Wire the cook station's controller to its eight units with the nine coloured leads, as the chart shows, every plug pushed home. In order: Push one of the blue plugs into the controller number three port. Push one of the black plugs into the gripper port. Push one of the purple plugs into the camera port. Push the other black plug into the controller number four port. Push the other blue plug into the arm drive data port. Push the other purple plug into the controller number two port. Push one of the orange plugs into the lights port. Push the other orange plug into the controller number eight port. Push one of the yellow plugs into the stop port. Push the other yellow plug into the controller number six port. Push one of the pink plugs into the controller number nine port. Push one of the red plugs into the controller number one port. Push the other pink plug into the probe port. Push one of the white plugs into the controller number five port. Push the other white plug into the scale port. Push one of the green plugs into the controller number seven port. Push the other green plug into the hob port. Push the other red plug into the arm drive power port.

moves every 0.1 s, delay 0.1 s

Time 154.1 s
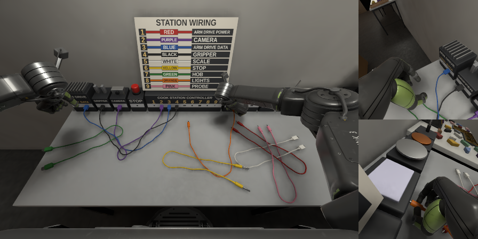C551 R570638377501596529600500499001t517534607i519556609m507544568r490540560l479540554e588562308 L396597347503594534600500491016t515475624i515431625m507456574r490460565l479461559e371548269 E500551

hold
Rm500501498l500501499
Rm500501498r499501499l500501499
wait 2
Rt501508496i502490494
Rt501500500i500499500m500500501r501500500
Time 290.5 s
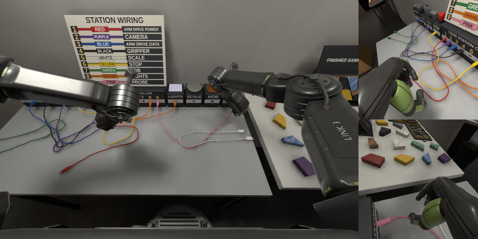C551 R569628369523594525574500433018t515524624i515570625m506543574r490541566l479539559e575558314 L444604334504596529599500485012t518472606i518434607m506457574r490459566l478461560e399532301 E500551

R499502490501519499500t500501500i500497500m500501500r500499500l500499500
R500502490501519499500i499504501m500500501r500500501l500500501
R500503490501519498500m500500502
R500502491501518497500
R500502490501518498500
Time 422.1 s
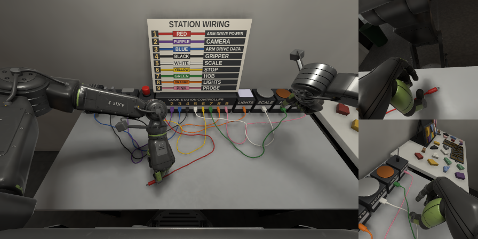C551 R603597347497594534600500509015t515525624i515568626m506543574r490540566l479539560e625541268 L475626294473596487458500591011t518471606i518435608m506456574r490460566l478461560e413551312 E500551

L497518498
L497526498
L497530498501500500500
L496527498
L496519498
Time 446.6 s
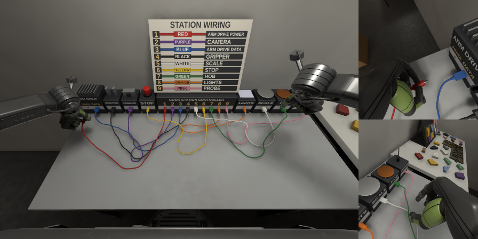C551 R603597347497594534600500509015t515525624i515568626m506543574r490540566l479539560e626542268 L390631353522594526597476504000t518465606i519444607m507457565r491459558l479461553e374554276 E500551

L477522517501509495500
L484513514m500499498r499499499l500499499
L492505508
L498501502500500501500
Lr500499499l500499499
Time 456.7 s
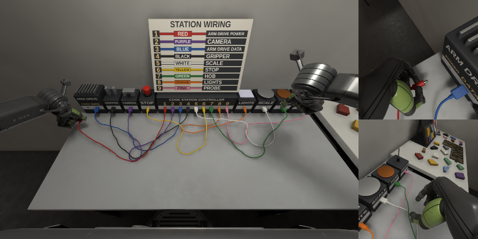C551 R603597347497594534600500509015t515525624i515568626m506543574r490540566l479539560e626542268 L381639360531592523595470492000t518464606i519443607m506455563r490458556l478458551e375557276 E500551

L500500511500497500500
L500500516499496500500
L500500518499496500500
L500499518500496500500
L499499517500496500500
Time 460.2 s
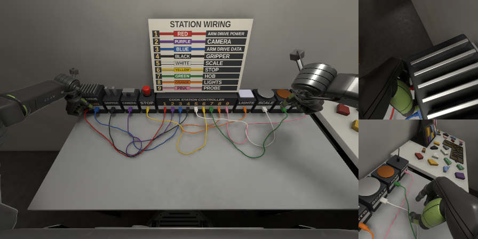C551 R603597346497594534600500509015t515525624i515568626m506543574r490540566l479539560e626542268 L381639377528593523595470508009t515470606i518437607m506455564r490458557l478459552e389561294 E500551

L500497498t502500501m500500506r500501504l500501503
L501487495i500501500m500500504r500499503
L503476490500501501500r500500502l501500502
L507468481501502503500r500501503
L512465473502503506500
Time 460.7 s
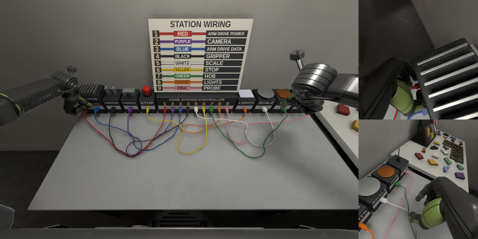C551 R603597346497594534600500509015t515525624i515568626m506543574r490540566l479539560e626542268 L381634375527594523595471507012t517472607i517434608m506457573r490459564l478460557e386558291 E500551

L515465469503504508500m500499501l500500502
L516466468503505508500
L516467468503505508500
L516468468503504509500
L516468467504504509500
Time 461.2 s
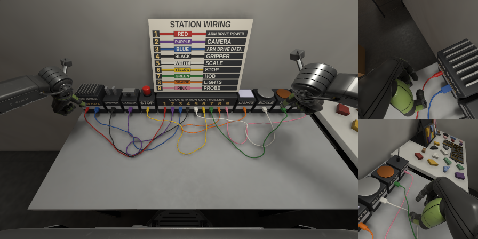C551 R603597347497594534600500509015t515525624i515568626m506543574r490540566l479539560e626542268 L388616360516595527599484498012t517472607i517434608m506456574r490460566l479460559e375550277 E500551

L516468468504504508500
L513474474503503506500
L509481481502502505500e497494492
L505490490
hold
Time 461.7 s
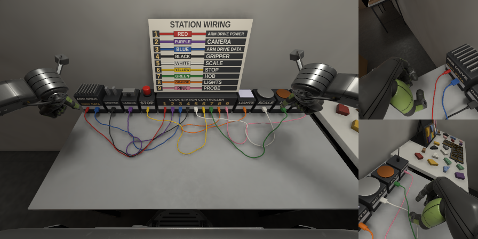C551 R603597347497594534600500509015t515525624i515568626m506543574r490540566l479539560e626542268 L395601346504594533600498492012t517472607i517434608m506456574r490460566l478460560e370547268 E500551

hold
hold
hold
hold
hold
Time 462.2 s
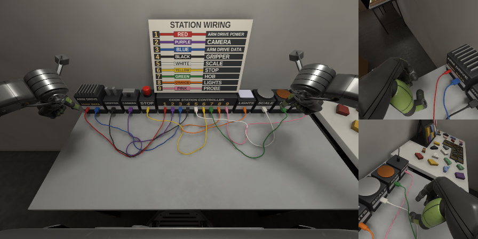C551 R603597347497594534600500509015t515525624i515568626m506543574r490540566l479539560e626542268 L395601345504594533600499492012t517472607i517434608m506456574r490460566l478460560e370547268 E500551

hold
hold
hold
hold
hold
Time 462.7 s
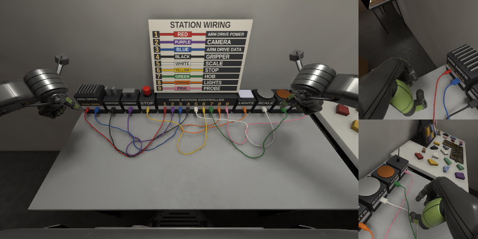C551 R603597347497594534600500509015t515525624i515568626m506543574r490540566l479539560e626542268 L395601346504594533600499492012t517472607i517434608m506456574r490460566l478460560e370547268 E500551

done
